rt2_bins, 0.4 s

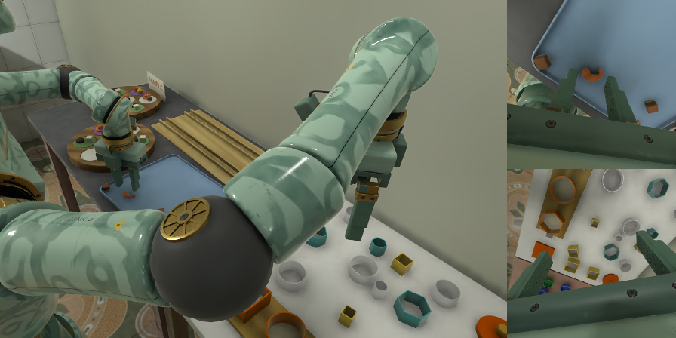R 497 -471 294, -1 0 -100, 77 64 0, 110. L 384 75 45, 0 1 -100, 52 -86 -1, 36. Base. Camera 117 -653 634, 56 57 -59, 74 -67 5

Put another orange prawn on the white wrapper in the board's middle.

0 128 128 128 128 128 128 0 127 127 125 128 128 129 171 128 128 128
